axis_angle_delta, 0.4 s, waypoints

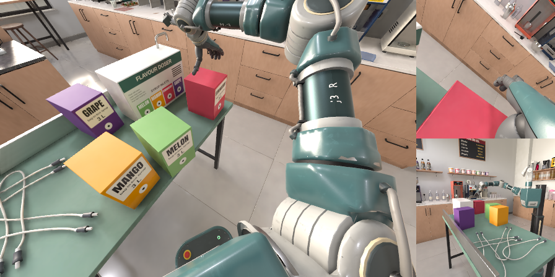R 686 -262 233, 0 0 -100, 61 -79 -1, 96, tips 16 -36 106, 21 130 107, 4 131 108, -13 131 104, -31 125 83. Base. Camera 123 -33 525, 56 -24 -80, -40 -92 0

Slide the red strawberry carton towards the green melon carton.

position: -0.2 -0.1 -3.5; thumb: 0.0 0.0 0.0; index: 0.0 0.0 0.0; middle: 0.0 0.0 0.0; ring: 0.0 0.0 0.0; little: 0.0 -0.1 0.1
base: 0.0 0.0 0.0
